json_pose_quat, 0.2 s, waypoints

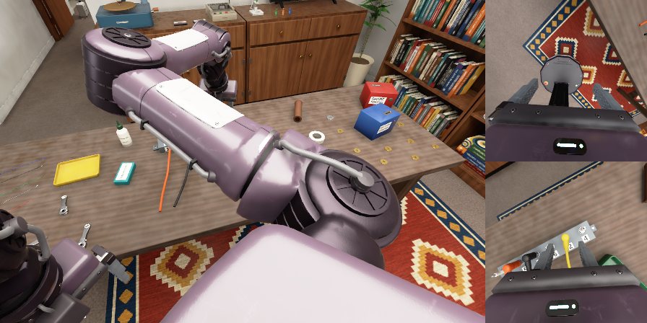R 468 -637 136, 16 -39 -91, -93 -37 0, 48. L 304 -21 211, 0 0 -100, 0 -100 0, 110. Camera 83 -62 592, 32 -61 -73, -88 -47 0
{"right": {"position": [0.468, -0.637, 0.136], "rotation": [0.120, 0.809, -0.547, 0.178], "gripper": 0.048}, "left": {"position": [0.304, -0.021, 0.211], "rotation": [0.001, 1.000, 0.000, 0.001], "gripper": 0.110}}

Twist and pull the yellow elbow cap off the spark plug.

{"right": {"position": [0.477, -0.653, 0.099], "rotation": [0.119, 0.812, -0.542, 0.181]}, "left": {"rotation": [0.000, 1.000, 0.000, 0.001]}}
